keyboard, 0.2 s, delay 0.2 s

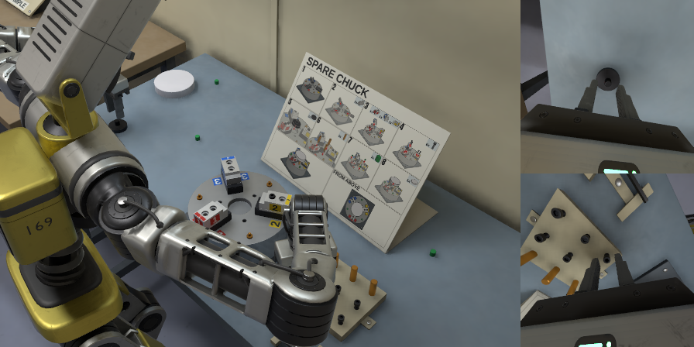R 79 980 735, 0 100 0, -97 0 -25, 28. L -402 974 1313, -1 100 0, 70 0 -72, 34. Base. Camera 1032, 0 68 74, 100 1 0

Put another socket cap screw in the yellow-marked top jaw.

-
